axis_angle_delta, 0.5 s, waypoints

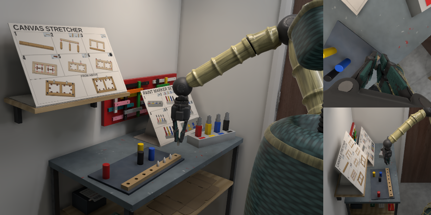R 707 -205 906, 0 -1 -100, -80 -59 1, 11. Base. Camera -167 715 1368, 71 -65 -25, -66 -75 5

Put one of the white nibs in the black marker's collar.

position: 2.8 -17.5 6.9; rotation: 0.01 0.00 1.00 14.5; gripper: 0.0
base: 0.0 0.0 0.0
